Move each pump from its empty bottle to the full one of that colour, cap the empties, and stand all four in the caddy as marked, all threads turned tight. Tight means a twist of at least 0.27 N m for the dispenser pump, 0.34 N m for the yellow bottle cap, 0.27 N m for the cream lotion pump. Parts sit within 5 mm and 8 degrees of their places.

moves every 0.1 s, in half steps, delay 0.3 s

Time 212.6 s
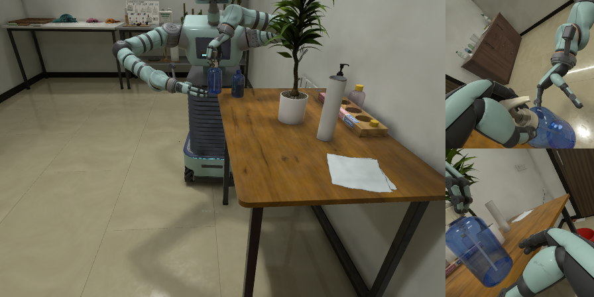C530 R480596540592521534535500406080t513493604i518586605m503585605e379568594 L492568543500600500565500576021t512478604i520445605m504445605e575539587

B502498517
B502498517
B501499517
B501499517
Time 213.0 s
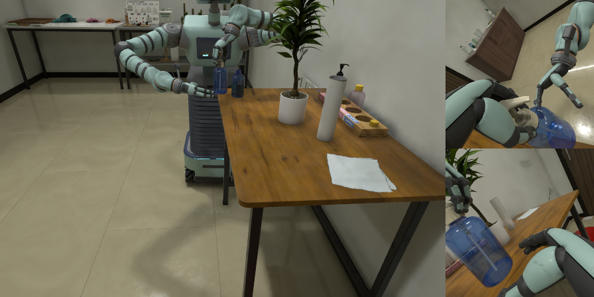C530 R486596540590521539540500408080t513493604i518586605m503585605e383568588 L498568543500600500562500579021t512478604i520445605m504445605e580539591

B501498516
B501498516
B501498515
B501498514
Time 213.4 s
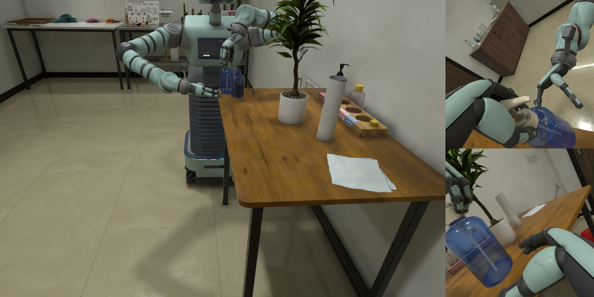C530 R493596539588521543544500410080t513493604i518586605m503585605e387568583 L505568543500600500557500582021t512478604i520445605m504445605e584539595

B501498513
B500499512
B500499511
B501499509
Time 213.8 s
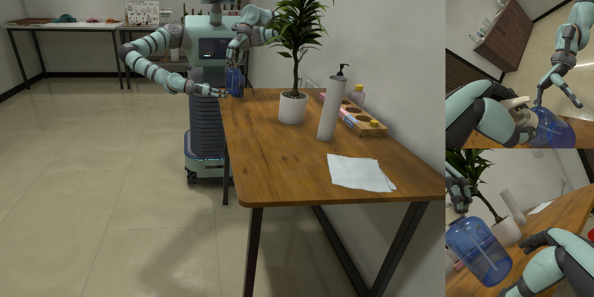C530 R499596539586521547548500412080t513493604i518586605m503585605e391568578 L511568544500600500554500584021t512478604i520445605m504445605e587539599

Lt501480493i499511496m501508497 B501499507
B500499506
B500500504
hold
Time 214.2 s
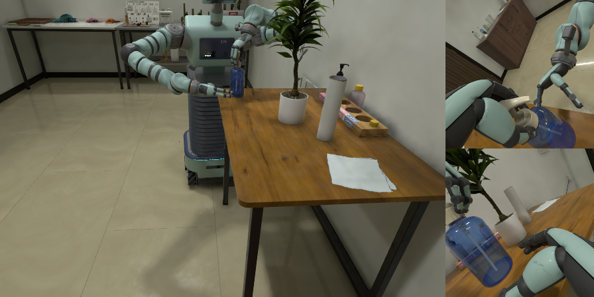C530 R503596540584521550551500414080t513493604i518586605m503585605e394568575 L515568545500600500551500586021t512478604i520445605m505445605e589539602

B500500501
Lt503480493i498511497 B500499502
B500499503
B501500505
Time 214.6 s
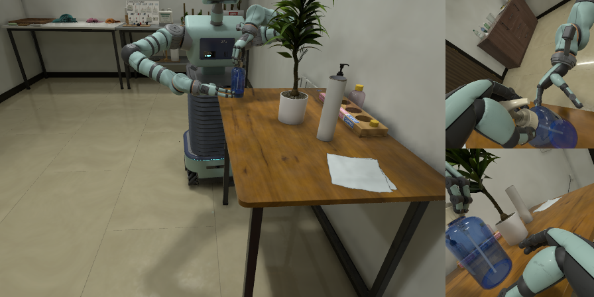C530 R504596540584521550552500414080t513493604i518586605m503585605e395568574 L516568545500600500550500586021t511478604i520445605m506445605e590539603

B501500507
Lt504480494m499509497 B500499509
B500498510
B501498512
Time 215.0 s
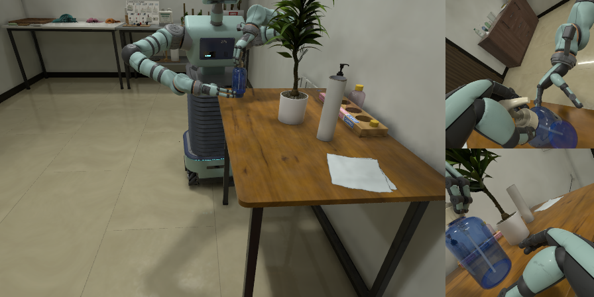C530 R506596540583521552553500415080t513493604i518586605m503585605e397568573 L518568545500600500549500587021t511478604i520445605m506445605e591539604

B501499513
B501499514
B501498515
B501498516
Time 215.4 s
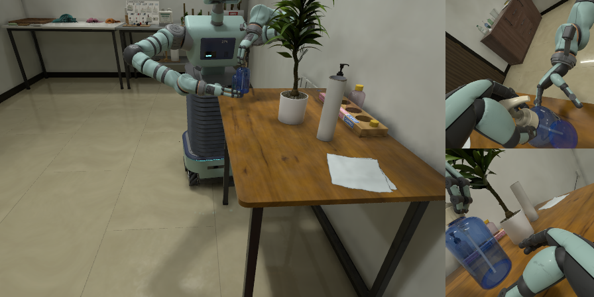C530 R511596541581521555556500417080t513493604i518586605m503585605e400568569 L522568546500600500546500589021t513478604i520445605m505445605e593539608

B501498517
B501498517
B501498517
B501498517
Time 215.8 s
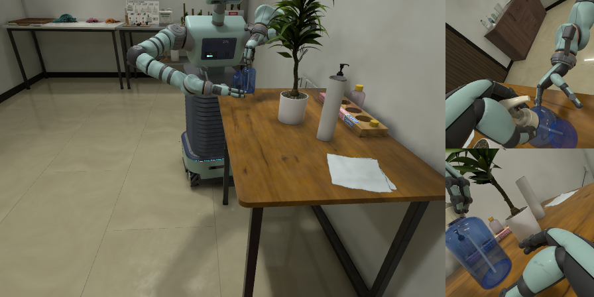C530 R518596542578521559560500420080t513493604i518586605m503585605e406568565 L529568548500600500542500591021t513478604i520445605m505445605e597539613

B501498516
B501498516
B501498516
B501499514
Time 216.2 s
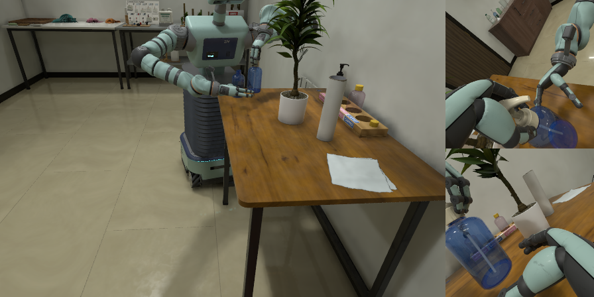C530 R524596543575521563564500423080t513493604i518586605m503585605e411568561 L535568550500600500537500593021t513478604i520445605m505445605e599539619

B501499513
B501498512
B501498511
B501499509
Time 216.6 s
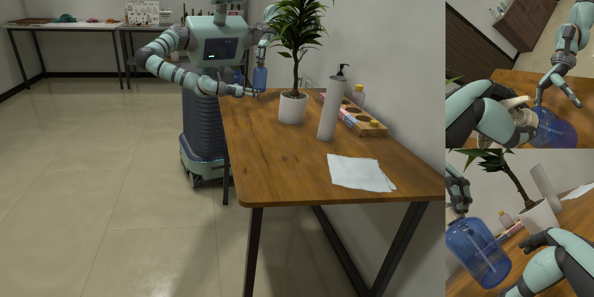C530 R530596545572521566567500426080t513493604i518586605m503585605e417568557 L541568552500600500532500595021t513478604i520445605m505445605e602539624

B500500508
B500500506
B501499504
hold
